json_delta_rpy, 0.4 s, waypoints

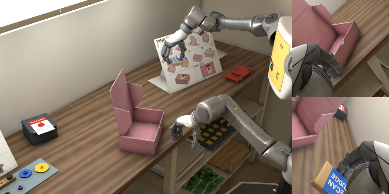R 563 -171 243, -5 -7 -100, 95 32 -7, 48, tips 13 17 134, 24 80 135, 7 81 135, -11 79 131. L 514 323 132, 0 0 -100, -69 73 0, 64, tips 12 -11 133, 25 -91 135, 6 -91 136, -11 -91 131. Base. Camera 623 1549 1063, 4 -86 -52, -100 -5 2

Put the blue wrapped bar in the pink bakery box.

{"right": {"position": {"x": 32.8, "y": 132.0, "z": -50.1}, "rotation": {"roll": 0.9, "pitch": 0.6, "yaw": -4.2}, "grip": 0.31, "thumb": {"thumb_x": -1.0, "thumb_y": 9.0, "thumb_z": -1.0}, "index": {"index_x": 0.0, "index_y": -4.8, "index_z": -1.3}, "middle": {"middle_x": -0.1, "middle_y": -2.1, "middle_z": -0.2}, "ring": {"ring_x": 0.0, "ring_y": -1.4, "ring_z": -0.9}}, "left": {"position": {"x": 0.2, "y": 0.7, "z": -0.3}, "rotation": {"roll": -0.1, "pitch": -0.1, "yaw": 0.0}, "thumb": {"thumb_x": 0.3, "thumb_y": -0.6, "thumb_z": 0.1}, "index": {"index_x": 0.0, "index_y": -0.2, "index_z": 0.0}, "middle": {"middle_x": 0.0, "middle_y": 0.6, "middle_z": -0.7}, "ring": {"ring_x": 0.0, "ring_y": -0.1, "ring_z": 0.0}}}
